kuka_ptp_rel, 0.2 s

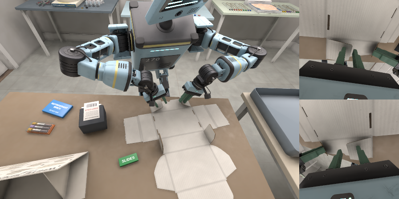R joints 140 41 -113 126 97 -47 81, 411 -69 50, 0 44 -90, -1 -90 -44, 44. L joints 122 43 -93 125 90 -62 81, 414 64 48, 0 -43 -90, 0 -90 43, 22. Torso joints 309. Base. Camera 888 -258 667, -63 16 -76, 21 98 3

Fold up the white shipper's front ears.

R: PTP_REL {A1 4.38, A2 -0.51, A3 0.69, A4 -0.41, A5 4.52, A6 -6.54, A7 -0.62}
R: GRIP(60.1)
L: PTP_REL {A1 4.39, A2 -0.82, A3 0.65, A4 -0.32, A5 3.75, A6 -6.75, A7 0.82}
L: GRIP(60.1)
